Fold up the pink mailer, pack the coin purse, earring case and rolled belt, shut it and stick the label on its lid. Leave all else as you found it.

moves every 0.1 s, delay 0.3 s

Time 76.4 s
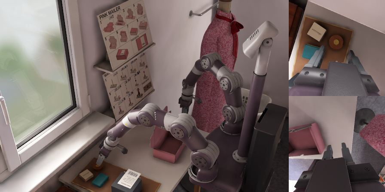C534 R560824676495600492542510590030e585710646 L437830589462591516538499592072e503730555

L486532505499485500500
R500500499 L486533504500492500500
L490525502
L495513500
L498504500500500501497
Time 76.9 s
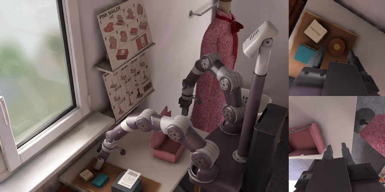C534 R560824676495600492542510590030e585710646 L433839590461592509524500597072e501740558

hold
L500499500500500500497
hold
L501499499500500500497
hold
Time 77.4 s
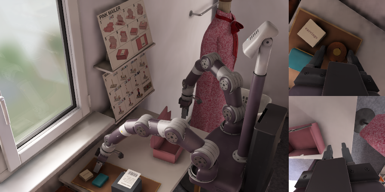C534 R560824676495600492542510590030e585710646 L430846591461591509522500598069e498749559

L501499499500500500497
hold
L501499499500500500497
hold
hold
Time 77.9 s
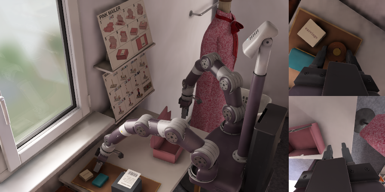C534 R560824676495600492542510590030e585710646 L430846591461592508522500598060e498749559

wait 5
L501499499
hold
hold
L507484498
L515468496
L524461495
L533463493500501500500
L544473492500502500500
L553484490500502499500
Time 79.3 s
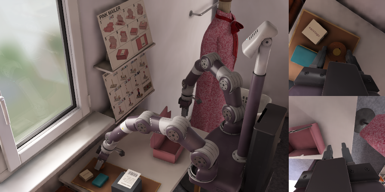C534 R560824676495600492542510590030e585710646 L433840590461591509522500597059e501741558

L559492489497502496500
L561496489494503494500
L562498489493503492500
L562500489492502491500
L562500488492502491500
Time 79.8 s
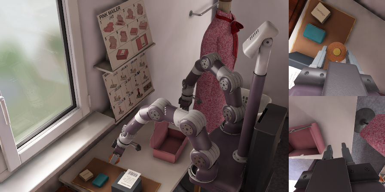C534 R560824676495600492542510590030e585710646 L458827586462592509525501597059e516722555

L563500488492503491500
L563500488492503491500
L560500491492502492500
L552500506496502495500
L543500523501503499500
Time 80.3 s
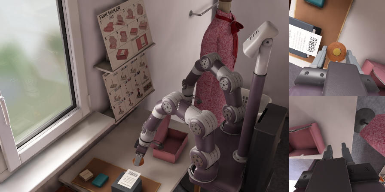C534 R560824676495600492542510590030e585710646 L491827580475597497531511594059e531713555

L534500538505503503500
L528500550508503505500
L526500555509503506500
L526500555510503507500
L526500555510503507500
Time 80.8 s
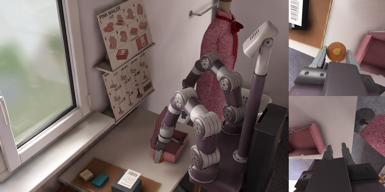C534 R560824676495600492542510590030e585710646 L517827589478597495536513592059e545711560

L525499555509503507500
L525500555507503505500
L524501554505503503500
L521501547503503501500
L517501536502503500500
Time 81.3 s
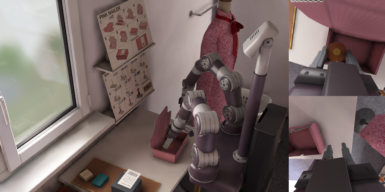C534 R560824676495600492542510590030e585710646 L531827619465593512540504591059e556720569

L510500520
hold
hold
hold
hold
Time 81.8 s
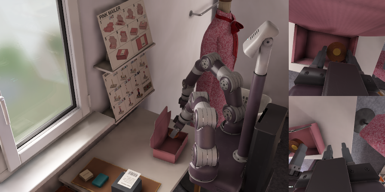C534 R560824676495600492542510590030e585710646 L540828641463592517544501590059e562729580

hold
L499520500501500500500
L497540500
L497543499
L499535499
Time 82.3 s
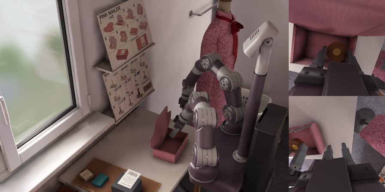C534 R560824676495600492542510590030e585710646 L540829642464591518544500590059e562729580

L501522498
L501509498501500500510
L500502499
L500500499
hold
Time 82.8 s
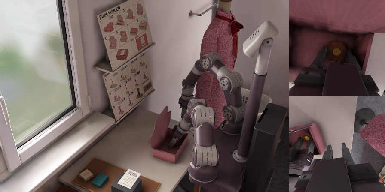C534 R560824676495600492542510590030e585710646 L539847642463591518544500590060e561743585

hold
hold
L500483499
L500467499
L499458495
L496456489
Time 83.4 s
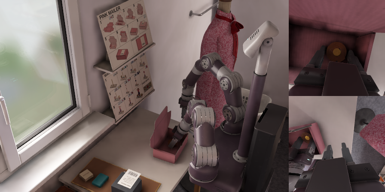C534 R560824676495600492542510590030e585710646 L539848642464591518544500590069e561744585

L490464475499501500500
L484475461499503500500
L480484452497504498500
L478491447495504496500
Re500500499 L478497446493504493500e481475481
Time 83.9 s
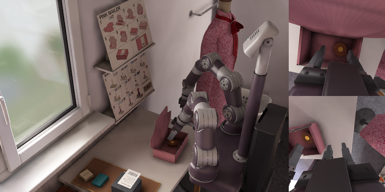C534 R560824676495600491542510590030e585710646 L536827634464591519546499589069e560726577

L478499446491503492500
L477500445490503491500
L478500444490503491503
L478499444490503491500
L477499446491503492500
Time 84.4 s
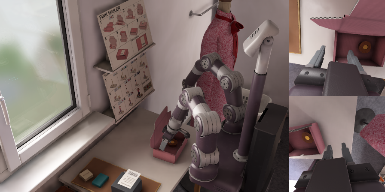C534 R560824676495600491542510590030e585710646 L524823606476596512553503585069e551712563

L470500455494503494500
L462500465497503497500
L453500478502503502500
L446500489506503506500
L442500493507503507500
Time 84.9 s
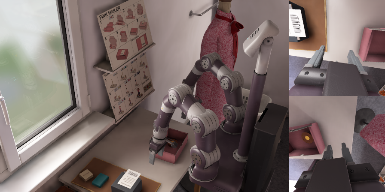C534 R560824676495600492542510590030e585710646 L509824580491600500559506581072e536705557

L440499494507503508500
L440499494508503508500
L441499493508502508500
L441499493508502508500
L442500493508503508504
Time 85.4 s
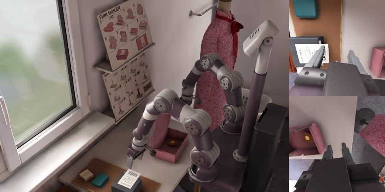C534 R560824676495600492542510590030e585710646 L479824575482598512563502578072e520707550

L442501494507503508500
L442504495506503507500
L443509495504503505500
L446513495502503503500
L454513495501502502500
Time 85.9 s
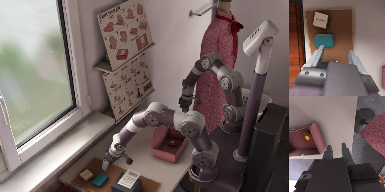C534 R560824676495600492542510590030e585710646 L447824572471592527567500574076e509719541

L464511496501502501500
L480505497
L494501499
hold
hold
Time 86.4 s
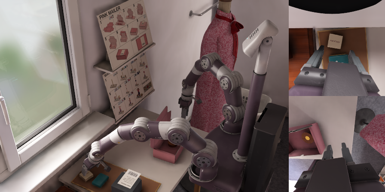C534 R560824676495600492542509590030e585710645 L422831570470590531571499570076e495737538

L501499499500500501500
hold
L497507502
L491521507
L488530511500501500500
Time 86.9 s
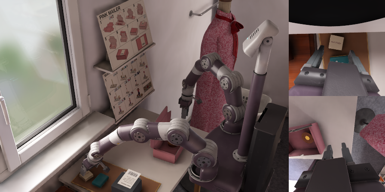C534 R560824676495600492542510590030e585710646 L422831570469590531571500571076e494739538

L489531511
L492524508
L496513504
L500504502
hold
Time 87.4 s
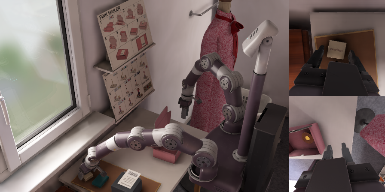C534 R560824676495600492542509590030e585710646 L417844574470590531572499570076e490752540

hold
hold
L500500499500500501497
L500499499500500501496
L501499499500500500497
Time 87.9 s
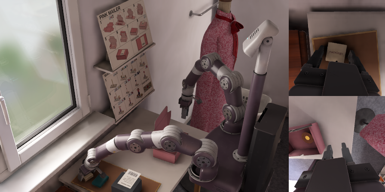C534 R560824676495600492542510590030e585710646 L416846575470590531572500570076e490757541

hold
L501499500500500500497
hold
L501499500500500500497
L501499499
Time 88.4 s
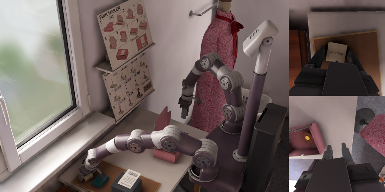C534 R560824676495600492542510590030e585710646 L416846575469590531571500570067e490757541

L501498499500500500497
hold
L501499500500500500497
hold
L501499499500500500497
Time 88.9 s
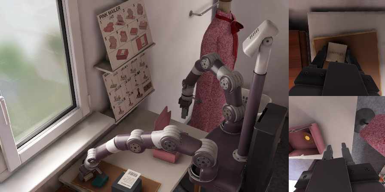C534 R560824676495600492542510590030e585710646 L416846575469590531572500570061e490757541

hold
L501499499500500500497
L501499500
hold
hold
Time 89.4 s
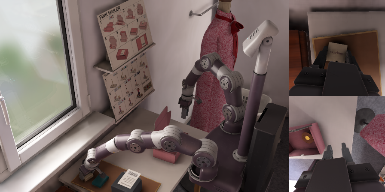C534 R560824676495600492542510590030e585710646 L416846575470590531572500570055e490757541

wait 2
L506484494
L512469489
L520461488
L528461490500499500500
L539468495500498500500
L550477501500497499500
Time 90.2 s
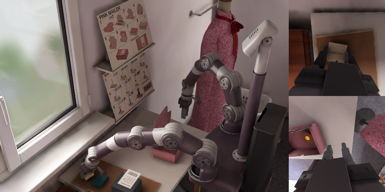C534 R560824676495600492542510590030e585710646 L418840573469590531571500570054e491749540

L556483504498497497500
L558488504496497496500
L560494504494497494500
L561498504493497493500
L561500504492497493500
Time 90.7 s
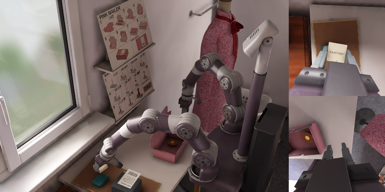C534 R560824676495600492542510590030e585710646 L440825571468590529568500573054e506724539

L561500504491498492500
L561499505492498492500
L562500505492497492500
L562499504491497492500
L561499505491497493500
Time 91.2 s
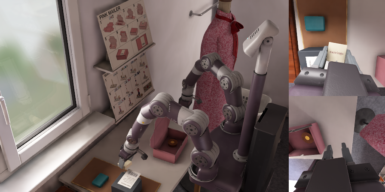C534 R560824676495600492542510590030e585710646 L473823574477596515564503577054e517709547

L557500510493497494500
L551500517496497496500
L540500531501496502500
L530500545506495508500
L525500552508495511500
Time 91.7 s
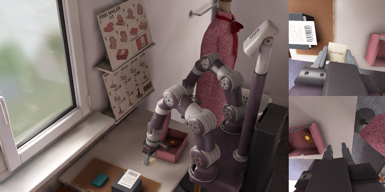C534 R560824676495600492542510590030e585710646 L505823578488599499560508580054e532704555

L524501553509496512500
L523503553510496511500
L522506552511495510500
L519509545512495507500
L515510535511496505500
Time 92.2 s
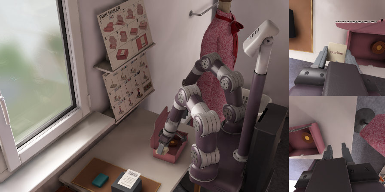C534 R560824676495600492542510590030e585710646 L520824599475597504552510585054e549710563

L509506519507498503500
hold
L501499500
hold
L501503500
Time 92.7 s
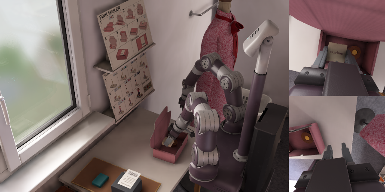C534 R560824676495600492542510590030e585710646 L530828623460590518544501590054e558722569

L501520500501501499500
L500537501
L500541500
L501536498
L501522498
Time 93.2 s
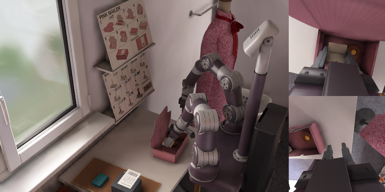C534 R560824676495600492542510590030e585710646 L531832623461590520544500590054e558725570

L501509498500501500510
hold
hold
L500499500
hold
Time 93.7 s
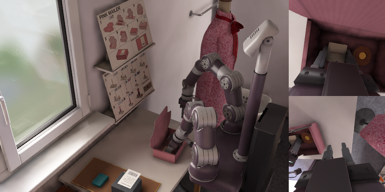C534 R560824676495600492542510590030e585710646 L531848624461590519545500589059e557738574

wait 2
L500484499
L500468498
L499458495
L496455490499500500504
L489462475494500498500
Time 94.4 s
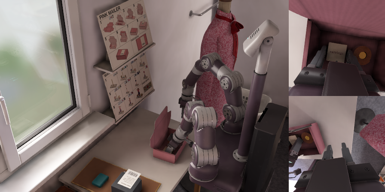C534 R560824676495600492542510590030e585710646 L530845624461590520545500589064e557736573

L483474460489500495504
L480485452488500492500
L479493448490501490503
L479498445491501489500
L478499445491500489504
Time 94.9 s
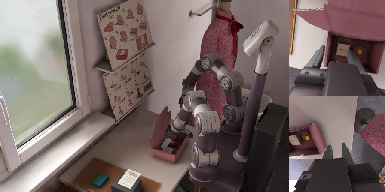C534 R560824676495600492542510590030e585710646 L526825614465593513546505589072e554717565

L477499447491500490500
L473500451492500491500
L463500463498500497500
L453499475504500503505
L448499482507500506500
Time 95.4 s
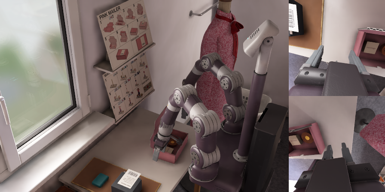C534 R560824676495600492542510590030e585710646 L514824586484599498549509587079e540706558

L445499485507501507500
L443499487507501508500
L444499488507500508505
L453499489506500506500
L464499490505500505500
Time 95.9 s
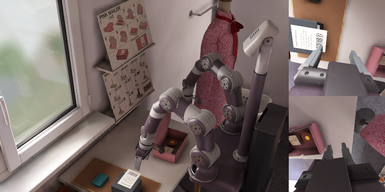C534 R560824676495600492542510590030e585710646 L489824572482598505549505587084e525706550

L468499491504500505500
L467502490505501504500
L459508489505501503500
L455513489503501503505
L458515490501501503500
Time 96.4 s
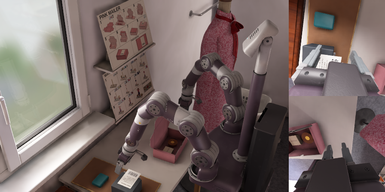C534 R560824676495600492542510590030e585710646 L467824568473595514549502587089e512709545

L468512493
L484505496
hold
hold
hold
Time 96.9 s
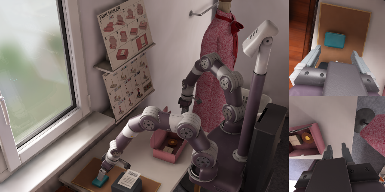C534 R560824676495600492542510590030e585710646 L445830563469593519551499586094e504724539

hold
hold
hold
L494516503
L487531506500499500500
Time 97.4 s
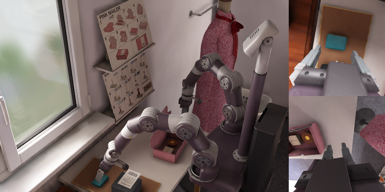C534 R560824676495600492542510590030e585710646 L442831563468593519550499586094e503724539

L486535506
L488531506500500501500
L494520504
L498508501
L500502500
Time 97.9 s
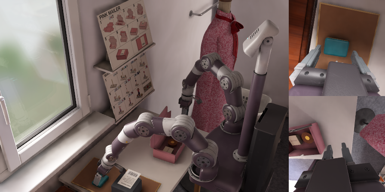C534 R560824676495600492542510590030e585710646 L438840565468593519550499587094e498734541

hold
hold
L500500499500500500497
hold
L501499499500500500497
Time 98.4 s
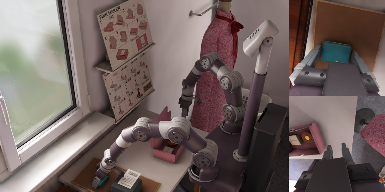C534 R560824676495600492542510590030e585710646 L436847566468593519550500587094e496740542

hold
L501499500500500500497
hold
L501499499500500500497
hold
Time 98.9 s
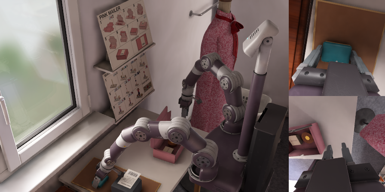C534 R560824676495600492542510590030e585710646 L436847566468593519550500587088e496740542

hold
L501499500500500500497
hold
hold
hold
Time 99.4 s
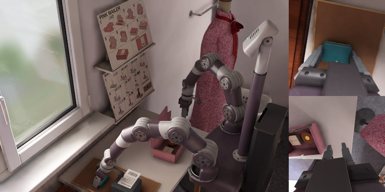C534 R560824676495600492542510590030e585710646 L436847566468593519550500587083e496740542

L506483496500500500497
L512467493
L521459493
L530459496
L540465502500499499500
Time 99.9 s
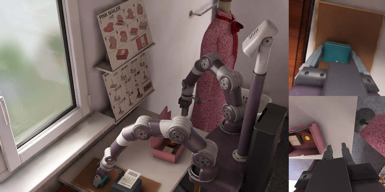C534 R560824676495600492542510590030e585710646 L436845566468593519550500587081e497738542

L549474507499499498500
L550483509497500496500
L548491509496500495500
L545496509495500494500
L542499508495500494500
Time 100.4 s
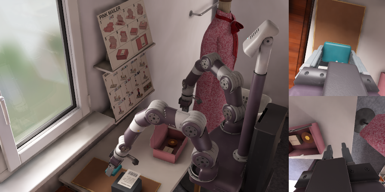C534 R560824676495600492542510590030e585710646 L457825566468593517549501587081e511716541

L540499508494499495500
L543499508494499495500
L552499509494500494500
L558500512493500493500
L560500513492499492500
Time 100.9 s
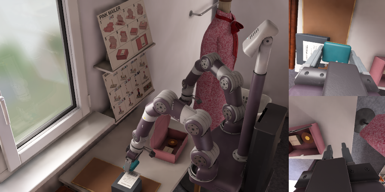C534 R560824676495600492542510590030e585710646 L480823571477597508548504587081e520707547

L556500518493499493500
L546500531500499499500
L536500543506500504500
L529500550509500507500
L526500554510499508500
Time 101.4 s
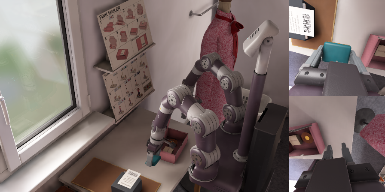C534 R560824676495600492542510590030e585710646 L510823580487599496548510587081e535705556

L525499556510499508500
L525500556510500508500
L525504555508500506500
L524508552506499504500
L520510544
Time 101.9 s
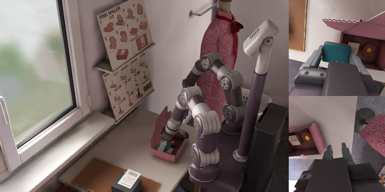C534 R560824676495600492542510590030e585710646 L523823606473596509546505589081e550711563

L514509532502500501500
L508505517
hold
hold
hold
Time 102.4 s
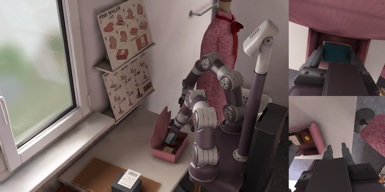C534 R560824676495600492542510590030e585710646 L534828632466593516544501590081e558723576

L500499499
hold
L499499499
hold
hold
L500514499501499500500
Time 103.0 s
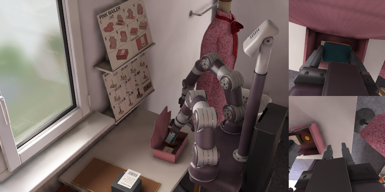C534 R560824676495600492542510590030e585710646 L535828632466593517545500589081e558724576

L500529499
L500531499
L501526499
L501516499
L501507498500500500514
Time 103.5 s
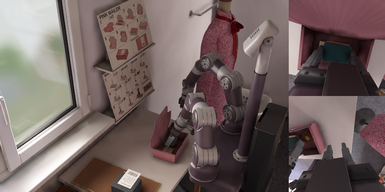C534 R560824676495600492542510590030e585710646 L534835632466593517544500590081e558729578

hold
hold
hold
hold
hold
